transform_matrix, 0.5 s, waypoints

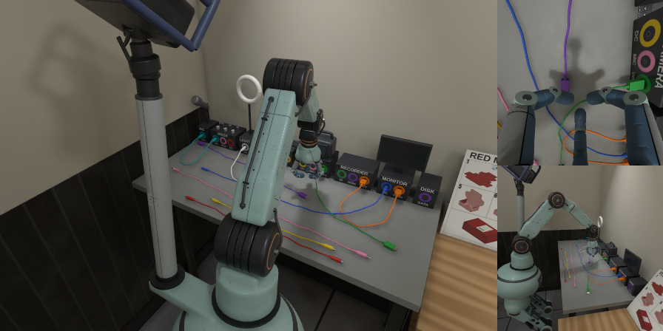R 517 83 81, 10 3 -99, 75 -66 5, 21, tips 0 -18 133, 16 9 133, -16 10 133. Base. Camera -437 -279 786, 70 46 -54, 52 -85 -4
matrix: 0.651 0.753 0.097 0.517 0.754 -0.656 0.030 0.083 0.087 0.053 -0.995 0.081; gripper: 0.021; thumb: 0.000 -0.018 0.133; index: 0.016 0.009 0.133; middle: -0.016 0.010 0.133
base: 0.000 0.000 0.000

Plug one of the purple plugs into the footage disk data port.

matrix: 0.965 0.264 -0.001 0.489 0.264 -0.964 -0.033 0.095 -0.010 0.031 -0.999 0.071; index: 0.017 0.010 0.133
